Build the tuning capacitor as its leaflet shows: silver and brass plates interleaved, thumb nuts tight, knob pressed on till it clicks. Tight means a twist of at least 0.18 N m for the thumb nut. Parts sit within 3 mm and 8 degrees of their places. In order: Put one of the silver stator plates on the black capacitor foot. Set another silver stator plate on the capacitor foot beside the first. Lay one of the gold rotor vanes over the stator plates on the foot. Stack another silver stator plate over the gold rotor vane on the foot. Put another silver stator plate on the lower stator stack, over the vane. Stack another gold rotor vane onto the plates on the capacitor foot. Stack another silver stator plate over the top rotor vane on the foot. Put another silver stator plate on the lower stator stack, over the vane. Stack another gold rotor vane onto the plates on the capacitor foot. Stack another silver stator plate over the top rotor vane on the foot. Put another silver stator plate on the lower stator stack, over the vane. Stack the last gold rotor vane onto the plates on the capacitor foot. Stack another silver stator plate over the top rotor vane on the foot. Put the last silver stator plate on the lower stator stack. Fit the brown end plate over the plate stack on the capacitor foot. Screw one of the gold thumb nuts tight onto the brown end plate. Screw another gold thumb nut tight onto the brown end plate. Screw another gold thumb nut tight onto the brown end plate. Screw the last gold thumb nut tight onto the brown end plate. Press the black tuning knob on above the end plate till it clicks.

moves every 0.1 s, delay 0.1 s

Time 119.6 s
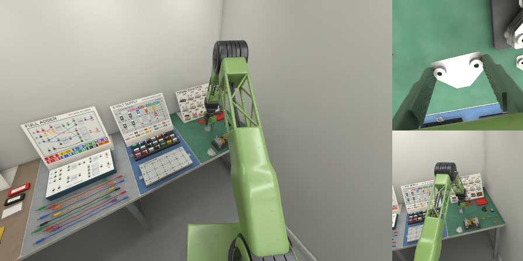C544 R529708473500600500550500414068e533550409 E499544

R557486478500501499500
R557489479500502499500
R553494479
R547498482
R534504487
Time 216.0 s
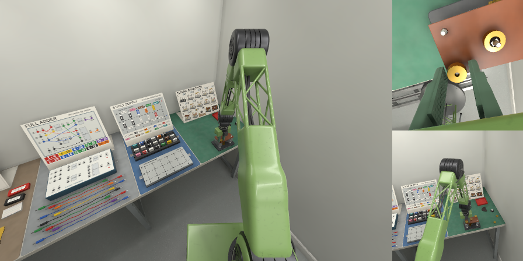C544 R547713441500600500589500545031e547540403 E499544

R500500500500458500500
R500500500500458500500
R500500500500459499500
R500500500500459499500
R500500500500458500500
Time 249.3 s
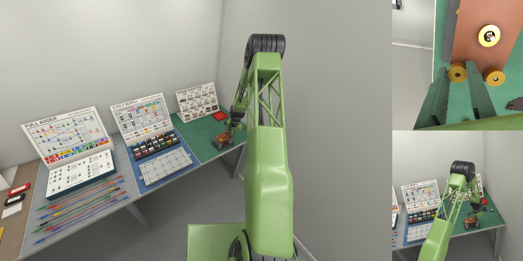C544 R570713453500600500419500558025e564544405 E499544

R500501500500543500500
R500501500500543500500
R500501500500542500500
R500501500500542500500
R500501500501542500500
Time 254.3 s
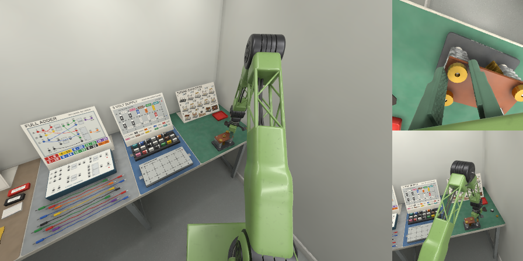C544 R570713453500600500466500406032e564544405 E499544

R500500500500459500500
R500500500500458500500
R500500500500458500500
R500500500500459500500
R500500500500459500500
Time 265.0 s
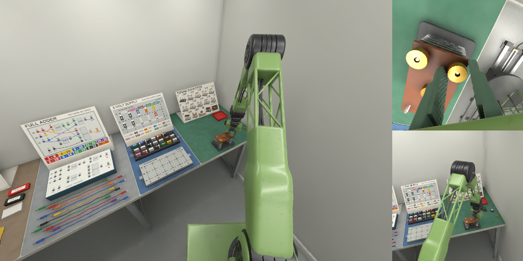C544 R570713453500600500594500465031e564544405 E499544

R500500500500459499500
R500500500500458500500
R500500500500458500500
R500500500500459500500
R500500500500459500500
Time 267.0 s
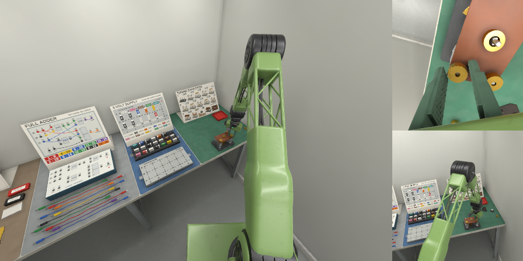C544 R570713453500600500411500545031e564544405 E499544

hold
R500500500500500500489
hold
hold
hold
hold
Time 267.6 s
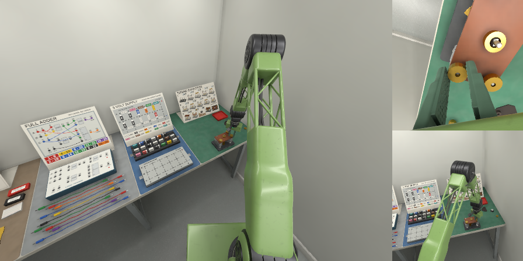C544 R570713453500600500410500544025e564544405 E499544

R500500500500500500494
R500500500500503500500
R500500500500517500500
R500500500500533500500
R500500500500541500500
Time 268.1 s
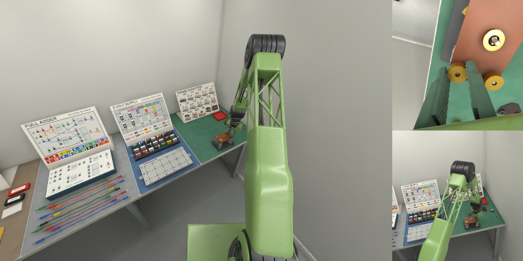C544 R570713453500600500415500553024e564544405 E499544

R500500500500542500500
R500500500500541500500
R500500500500541500500
R500500500500542500500
R500500500500542500500
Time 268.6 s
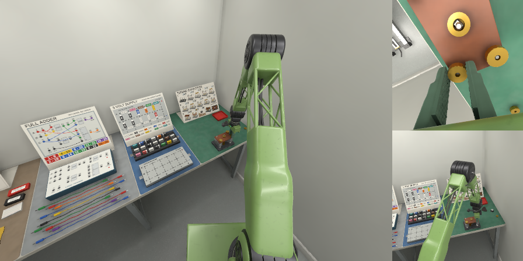C544 R570713453500600500476500597024e564544405 E499544

R500500500500541500500
R500500500500541500500
R500500500500542500500
R500500500500542500500
R500500500500542500500
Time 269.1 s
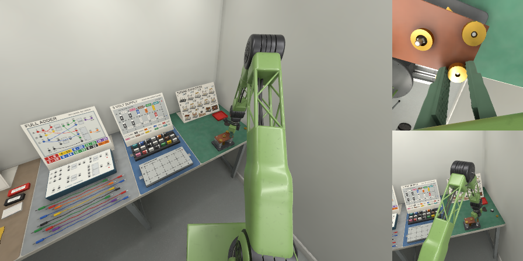C544 R570713453500600500552500585024e564544405 E499544

R500500500500542500500
R500500500501541500500
R500500500501541500500
R500500500500542500500
R500500500500542500500
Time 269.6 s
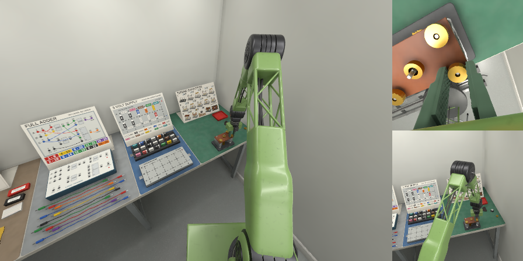C544 R570713453500600500597500523024e564544405 E499544

R500500500500541500500
R500500500500541500500
R500500500501542500500
R500500500501542500500
R500500500500542501500
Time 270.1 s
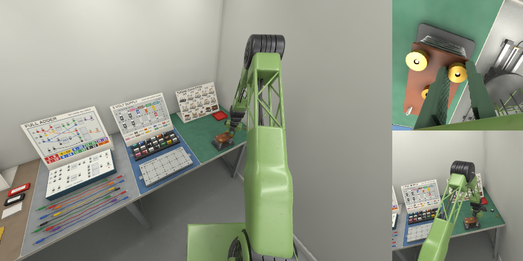C544 R570713453501600500585500448024e564544405 E499544

R500500500500542501500
R500500500500541500500
R500500500500541500500
R500500500501542500500
R500500500501542500500
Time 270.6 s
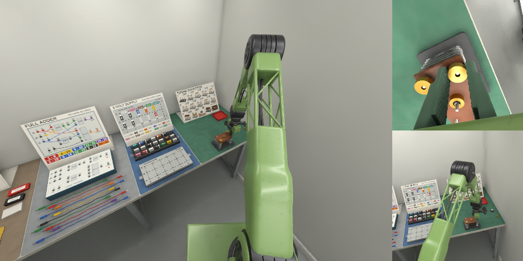C544 R570713453500600500524500403024e564545405 E499544

R500500500500541500500
R500500500500539500500
R500500500501525500500
hold
hold
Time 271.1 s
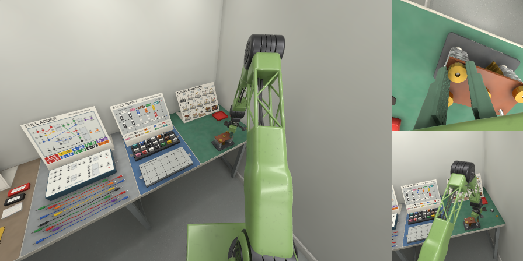C544 R570713453500600500457500410024e564545405 E499544

hold
R500500500500517500500
R500500500500535500500
R500500500500541500500
R500500500501541500500
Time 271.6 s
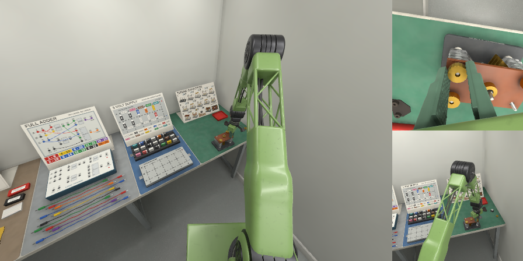C544 R570713453500600500435500424024e564545405 E499544

R500500500501542500500
R500500500500539500500
R500500500500524500500
hold
hold
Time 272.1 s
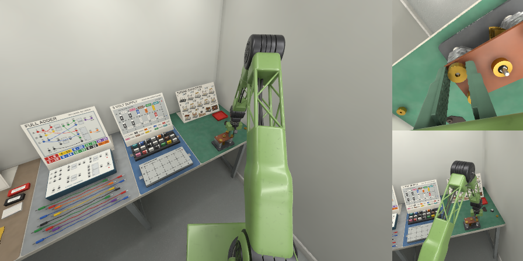C544 R570713453500600500402500481024e564545405 E499544

R500500500500500500500
R500500500500500500510
R500500500500500500507
hold
hold
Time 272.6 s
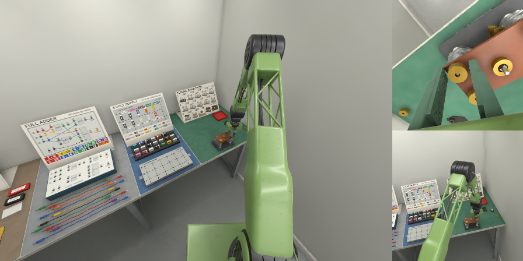C544 R570713453500600500402500482034e564545405 E499544

R500500500500497500500
R500500500500483500500
R500500500500467500500
R500500500500460500500
R500500500500459500500
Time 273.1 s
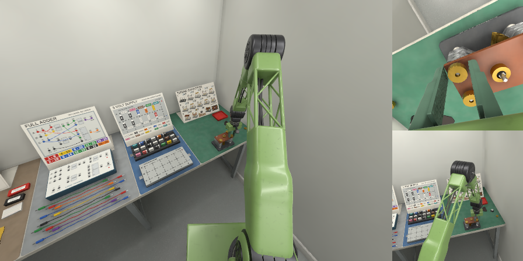C544 R570713453500600500406500465031e564545405 E499544

R500500500500458500500
R500500500500458500500
R500500500500458500500
R500500500500459500500
R500500500500459500500
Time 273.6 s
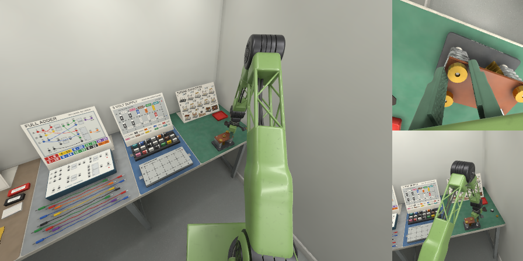C544 R570713453500600500466500406031e564545405 E499544

R500500500500458500500
R500500500500458500500
R500500500500459499500
R500500500500459499500
R500500500500458500500
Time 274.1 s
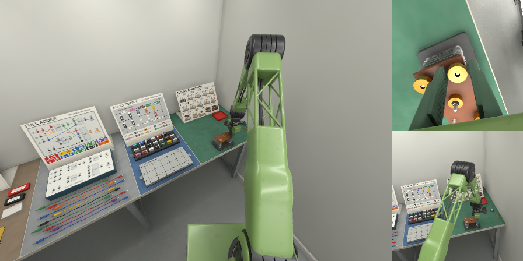C544 R570713453500600500535500406031e564545405 E499544

R500500500500458500500
R500500500500459500500
R500500500499459500500
R500500500499458500500
R500500500500458500500
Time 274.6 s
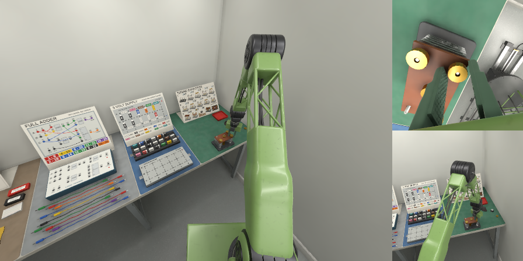C544 R570713453500600500594500465031e564545405 E499544

R500499500500459500500
R500500500500459500500
R500500500500458500500
R500500500500458500500
R500500500500459500500
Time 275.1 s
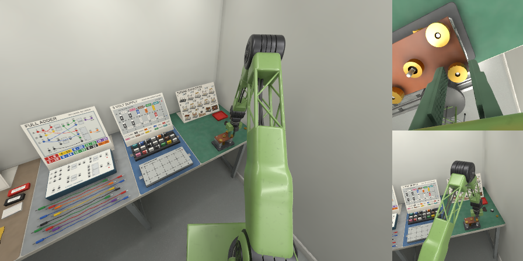C544 R570713453500600500594500534031e564545405 E499544

R500500500500459500500
R500500500500458500500
R500500500500458500500
R500500500500458499500
R500500500500459499500
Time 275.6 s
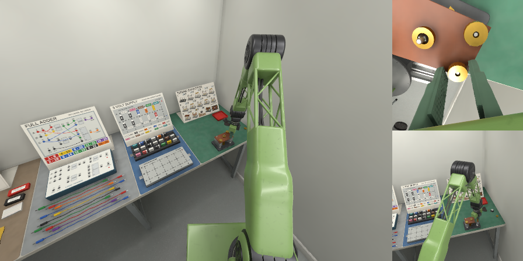C544 R570713453500600500535500594031e564545405 E499544

R500500500500459500500
R500500500500458500500
R500500500500461500500
R500500500500476500500
hold
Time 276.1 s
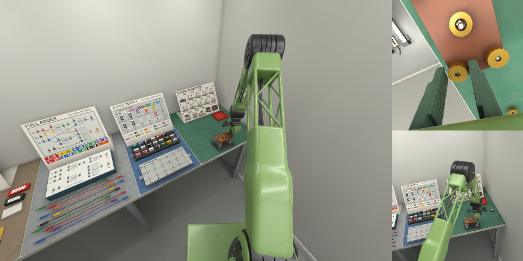C544 R570713453500600500460500591031e564544405 E499544

R500500500500499500500
hold
R500500500500500500489
hold
hold
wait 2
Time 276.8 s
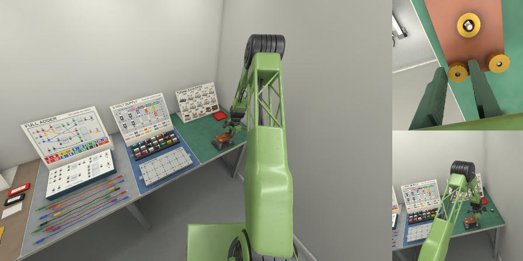C544 R570713453500600500453500588031e564545405 E499544

hold
hold
hold
R500500500500509500494
R500500500500526500500
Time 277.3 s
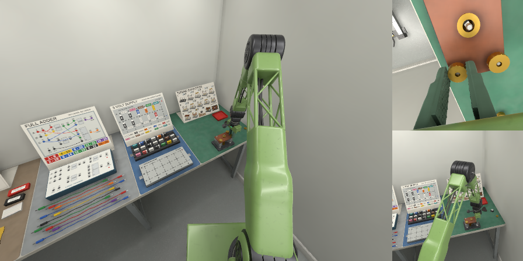C544 R570713453500600500453500588024e564545405 E499544

R500500500500538500500
R500500500500541500500
R500500500500542500500
R500500500501542500500
R500500500501541500500
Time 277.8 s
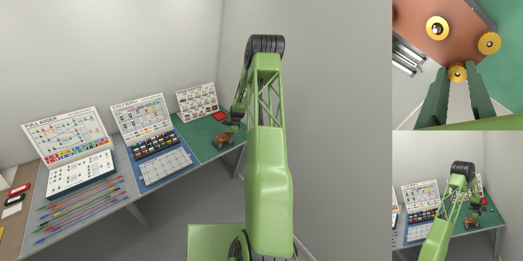C544 R570713453500600500508500600024e564545405 E499544

R500500500500541500500
R500500500500542500500
R500500500501542500500
R500500500501542500500
R500500500500542500500
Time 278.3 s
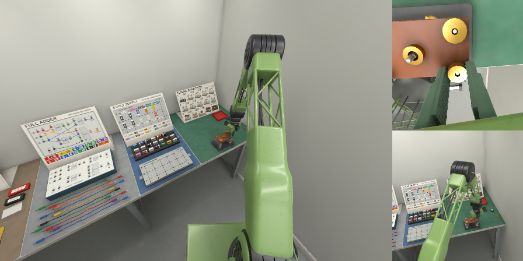C544 R570713453500600500581500559024e564545405 E499544

R500500500500541500500
R500500500500541500500
R500500500501542500500
R500500500501542500500
R500500500500542500500
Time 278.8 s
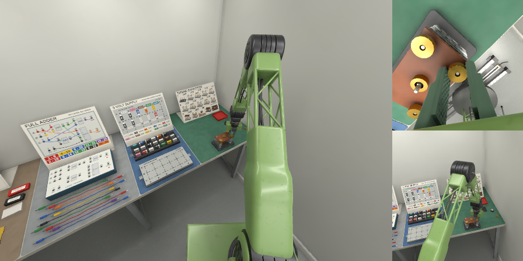C544 R570713453500600500599500484024e564545405 E499544

R500500500500541500500
R500500500500541501500
R500500500500542501500
R500500500500542500500
R500500500500542500500
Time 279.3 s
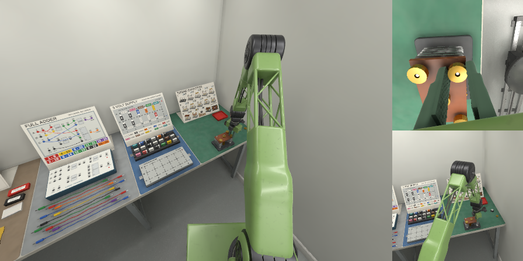C544 R570713453500600500559500419024e564545405 E499544

R500500500501542500500
R500500500501541500500
R500500500500541500500
R500500500500542500500
R500500500501542500500
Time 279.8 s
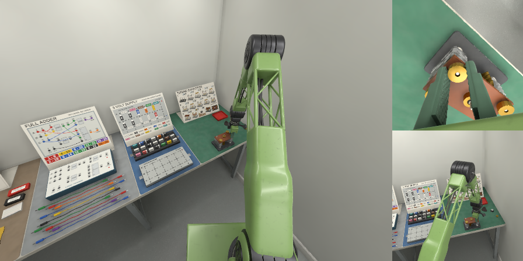C544 R570713453500600500492500400024e564545405 E499544

R500500500501541500500
R500500500500541500500
R500500500500542500500
R500500500500542500500
R500500500500542500500
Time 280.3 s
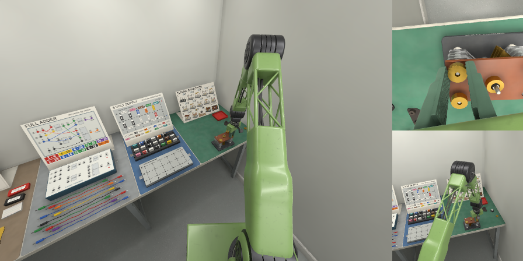C544 R570714453500600500419500441024e564545405 E499544

R500500500501532500500
R500499500501515500500
R500499500500504500500
hold
hold
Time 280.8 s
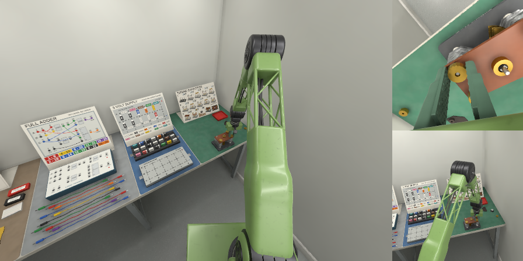C544 R570714453500600500402500482024e564545405 E499544

R500499500500500500510
R500499500500500500507
hold
hold
R500501500500490500500
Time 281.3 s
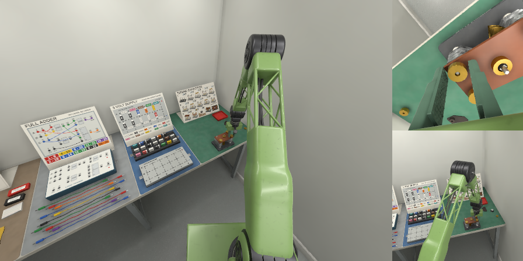C544 R570713453500600500401500483031e564544405 E499544

R500501500500474500500
R500500500500463500500
R500500500500459500500
R500500500500458500500
R500500500500458500500
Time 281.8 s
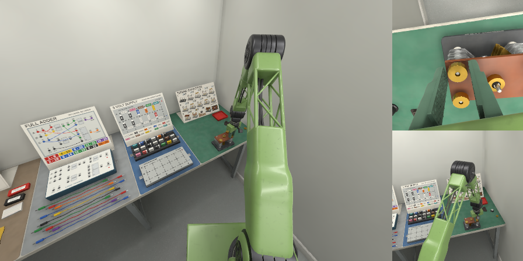C544 R570713453500600500426500432031e564545405 E499544

R500500500500458500500
R500500499500459499500
R500500500500459499500
R500500500500458500500
R500500500499458500500
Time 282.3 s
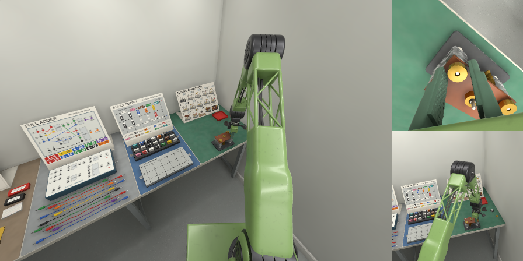C544 R570713453501600500488500401031e564544405 E499544

R500500500499459500500
R500500500500459500500
R500500500500458500500
R500500500500458500500
R500500500500459500500
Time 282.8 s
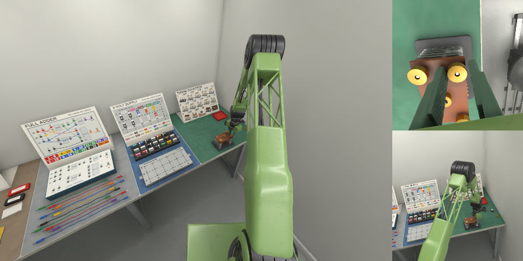C544 R570713453500600500562500421031e564545405 E499544

R500500500500459500500
R500500500500458500500
R500500500500458500500
R500500500500459500500
R500500500500459500500
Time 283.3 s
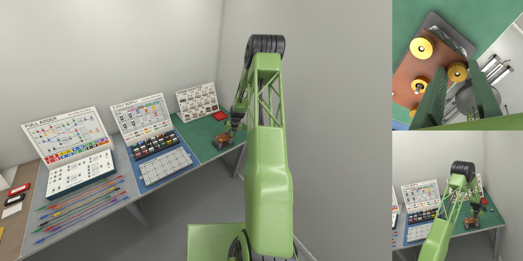C544 R570713453500600500599500488031e564545405 E499544

R500500500500458499500
R500500500500458499500
R500500500500458500500
R500500500500459500500
R500500500500459500500
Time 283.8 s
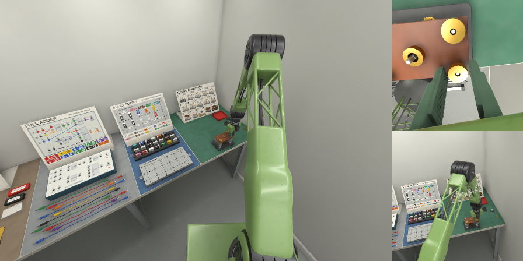C544 R570713453500600500573500568031e564545405 E499544

R500500500500458500500
R500500500500458500500
R500500500500459500500
R500500500500459499500
R500500500500458499500
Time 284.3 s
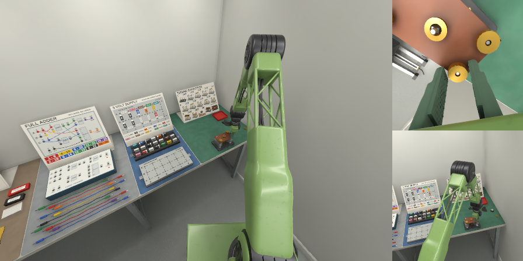C544 R570713453500600500504500600031e564545405 E499544

R500500500500458500500
R500500500500468500500
R500500500500485500500
hold
hold
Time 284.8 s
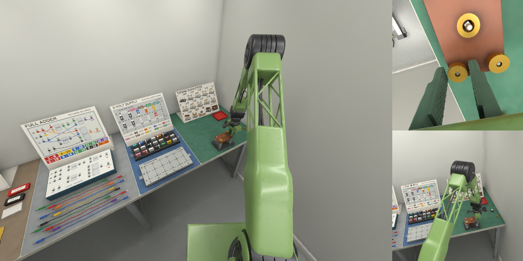C544 R570713453500600500453500588031e564544405 E499544

R500500500500500500489
hold
hold
hold
R500500500500503500500
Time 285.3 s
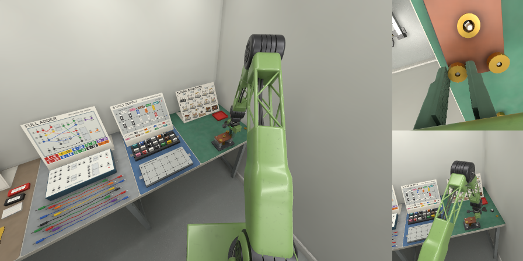C544 R570713453500600500453500588025e564544405 E499544

R500500500500517500494
R500500500500532500500
R500500500500539500500
R500500500500540500500
R500500500500540500500
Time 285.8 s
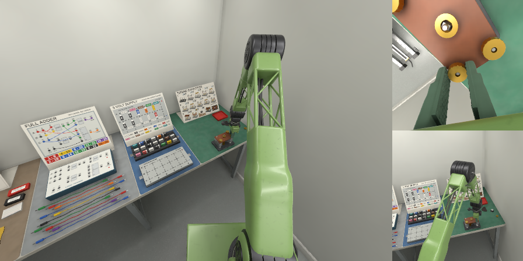C544 R570713453500600500498500600024e564545405 E499544

R500500500500540500500
R500500500500540501500
R500500500500540501500
R500500500500540500500
R500500500500540500500
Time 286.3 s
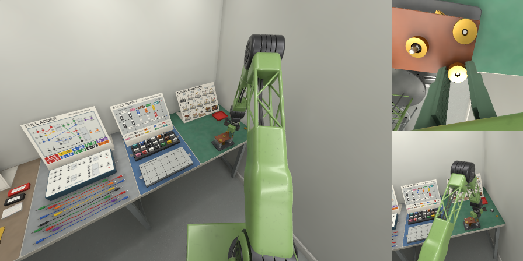C544 R570713453500600500562500579024e564545405 E499544

R500500500500541500500
R500500500500541500500
R500500500500540500500
R500500500500540500500
R500500500500540500500
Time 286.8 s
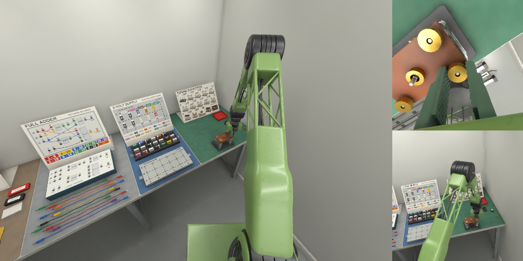C544 R570713453500600500600500507024e564545405 E499544

R500500500500540500500
R500500500500540500500
R500500500501540500500
R500501500501540500500
R500501500500540500500
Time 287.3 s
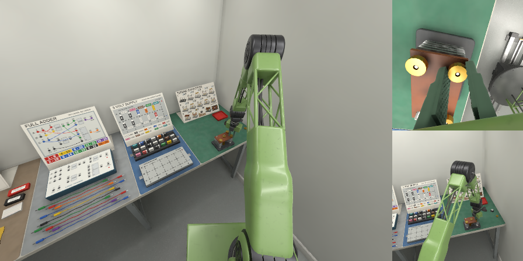C544 R570714453500600500582500443024e564545405 E499544

R500501500500540501500
R500501500500540501500
R500501500500540500500
R500501500500538500500
R500501500500535500500
